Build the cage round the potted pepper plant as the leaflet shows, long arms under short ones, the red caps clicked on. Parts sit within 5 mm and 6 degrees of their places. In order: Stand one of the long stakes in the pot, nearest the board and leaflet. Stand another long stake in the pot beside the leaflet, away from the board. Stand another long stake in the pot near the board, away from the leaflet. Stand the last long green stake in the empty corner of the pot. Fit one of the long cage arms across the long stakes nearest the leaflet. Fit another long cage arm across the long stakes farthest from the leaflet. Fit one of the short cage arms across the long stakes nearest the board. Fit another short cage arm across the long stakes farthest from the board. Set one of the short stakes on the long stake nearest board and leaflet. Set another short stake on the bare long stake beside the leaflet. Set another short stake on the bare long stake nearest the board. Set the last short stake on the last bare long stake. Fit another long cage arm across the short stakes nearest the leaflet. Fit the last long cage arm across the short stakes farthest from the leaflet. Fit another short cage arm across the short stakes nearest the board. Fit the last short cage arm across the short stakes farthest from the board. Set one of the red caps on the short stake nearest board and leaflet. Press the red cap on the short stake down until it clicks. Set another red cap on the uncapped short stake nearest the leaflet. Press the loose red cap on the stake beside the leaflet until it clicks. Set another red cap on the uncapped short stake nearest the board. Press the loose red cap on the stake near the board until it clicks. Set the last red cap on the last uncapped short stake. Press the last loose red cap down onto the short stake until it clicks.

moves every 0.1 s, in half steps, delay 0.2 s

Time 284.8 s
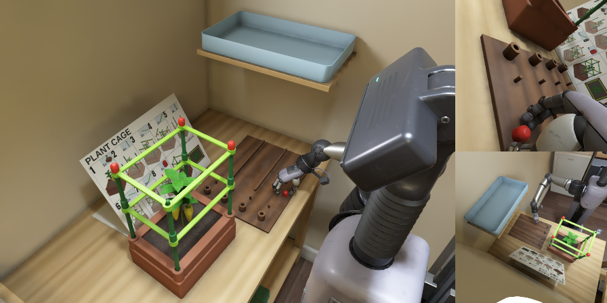C541 R552719451500600500400500496028t513519605i520560605m505559606r492534556e627646411

Rt500505500i500496500m500495499
Rt500506500m500494499
Ri500495500
Rt500505500i500495500m500495500
Rt500504500i500495500m500496500
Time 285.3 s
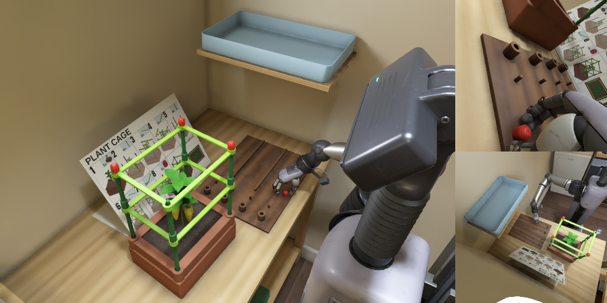C541 R552719452500600500400500496022t513522605i520557605m505556605r492534556e627646411

Rt500504500i500495500m500496500
Rt499500500i500495500m501500500
Rt499501500i500498500m501500500
Rt500506498i500499499m500498499r500500499
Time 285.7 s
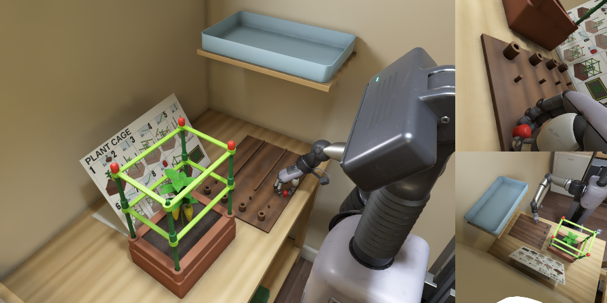C541 R552719452500600500400500496013t513526605i520552606m505552605r492534556e627646411

Rt501512496i499498498m499495498r500500497
Rt501508498i499499499m499496499
Ri499497499
Rt501505499r500500498
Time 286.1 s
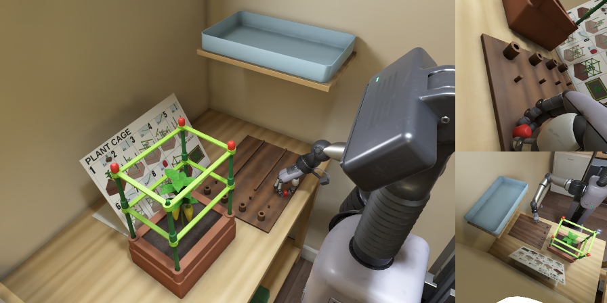C541 R552719452500600500400500496012t513527604i520551605m505552605r492534555e627646411

Ri500496499m500496498r500500498
Rt501506498r500500498
Rt501507498r500500498
Rr500501498
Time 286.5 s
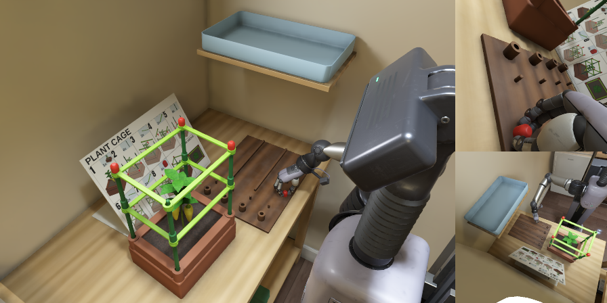C541 R552719452500600500400500496011t513527604i520551605m505551605r492534551e627646411

R499486498
R499464498r500501498
R495438494500496500500
R486420486500492500500t501508498i499496499
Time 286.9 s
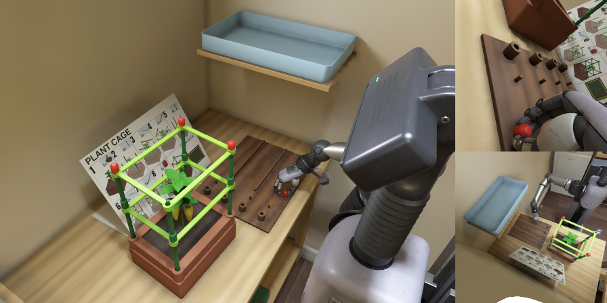C541 R552718452500600500400500496011t513528604i520551605m505551605r492535549e628646411

R470406473500488500500
R452398459500484500500r500501499
R437394445500480500500m500496499
R431394435500480500500
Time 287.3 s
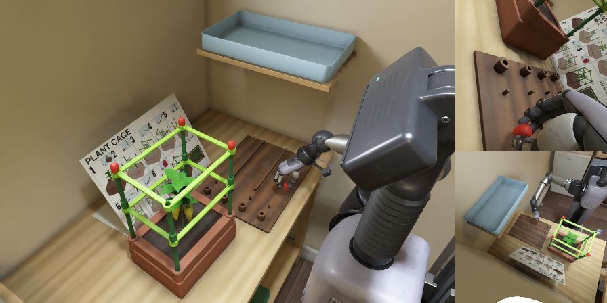C541 R551707450500600500400500492011t513528604i520551605m505551605r492535548e629645409

R432394429500480500500
R437392425500480500500
R445388423500480500500
R455384423500480500500
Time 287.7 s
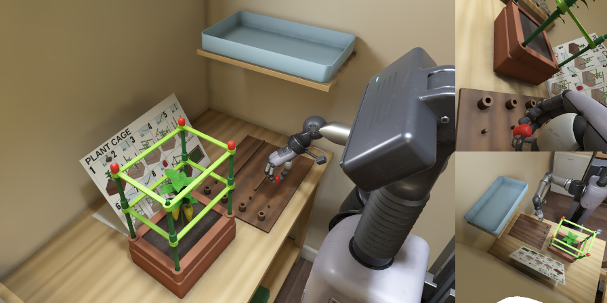C541 R538687439500600500402500480011t513528604i520551605m505551605r492536547e626643413

R464380424500480500500
R471376426498480501500
R472376425498480501500
R474378423499480498500
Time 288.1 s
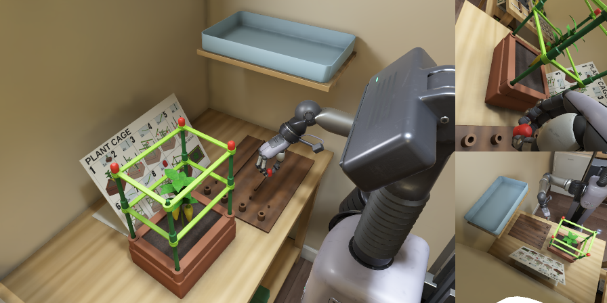C541 R531667426500600501405500468011t513528604i520551605m505551605r492536547e620641418

R469382420499478498500
R458388416500478500500
R445398413500480500500
R430412410500480500500
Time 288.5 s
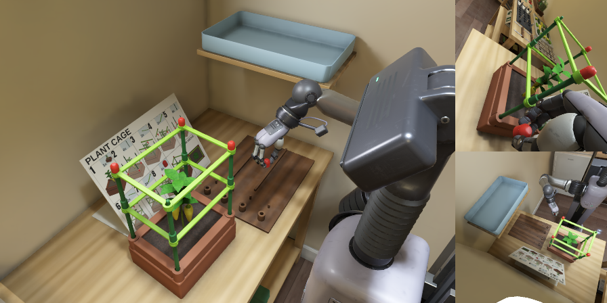C541 R527649415500600500409500459011t513528604i520551605m505551605r492536547e613637424

R416426406500480500500
R405442405498480501500
R398454405498480501500
R393466406498480501500
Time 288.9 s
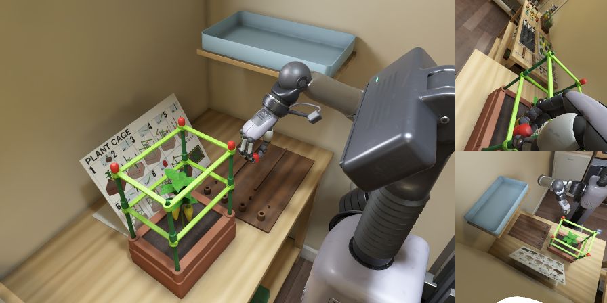C541 R514632399500600501415501447011t513528604i520551605m505551605r492536547e591623432

R389474407500480500500e368444486
R386480407500480500500e366452475
R386482407498480501500e367458463
R386482407498480501500e371464452
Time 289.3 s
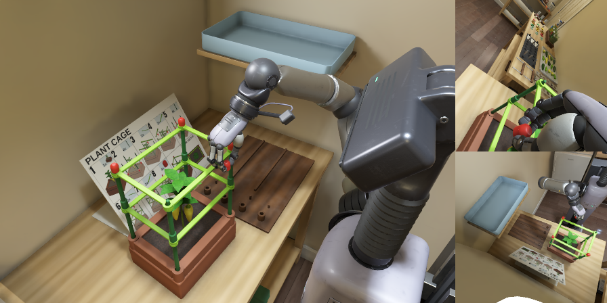C541 R496626384501600500422501437011t513528604i520551605m505551605r492536547e568613430

R398484413500482503500e385470447
R414488423501484502500e403478447
R439494441501488502500
R467496465
